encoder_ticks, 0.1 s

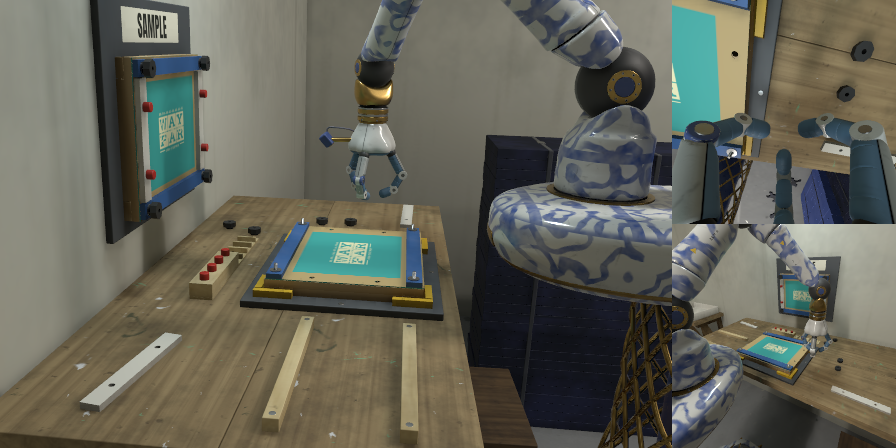R joints 0 42 -39 110 39 42 46, 434 -222 88, -1 0 -100, -30 -95 0, 34, tips 0 -25 133, 22 13 133, -22 12 133. Torso joints 574. Base. Camera 362 1056 384, 10 -96 -27, -99 -12 3
2052,2530,1608,3303,2488,2522,2569,34,0,-25,133,22,13,133,-22,12,133,574,0,0,2048

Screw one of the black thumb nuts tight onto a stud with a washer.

2130,2565,1674,3193,2429,2548,2386,35,0,-26,133,22,13,133,-22,12,133,573,0,0,2048
